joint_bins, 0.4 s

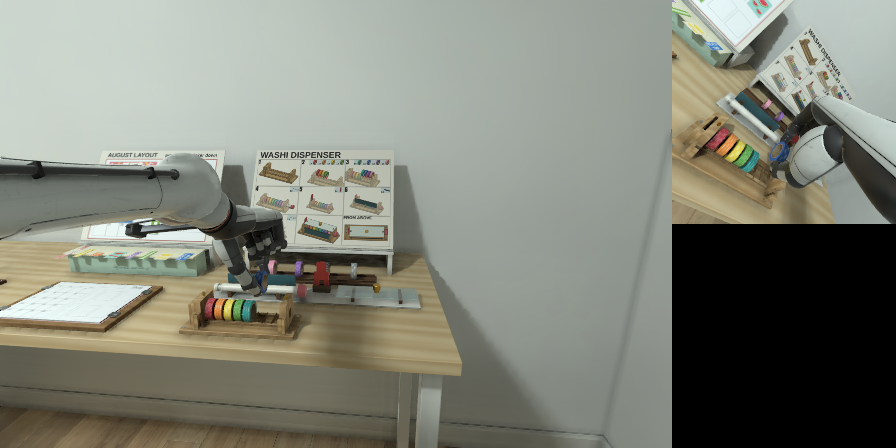R joints 1 -17 114 -18 34 -11, 608 -21 887, 29 -18 -94, 96 7 28, 23, tips 21 36 177, 21 95 178, 9 65 89, -14 61 79, -31 59 72. Torso joints 171. Base. Camera -17 -298 1169, 95 18 -25, 18 -98 -1

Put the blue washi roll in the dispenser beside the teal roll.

125 125 135 123 124 136 14 128 128 128 128 128 128 128 128 128 128 128 128 128 128 128 128 128 128 128
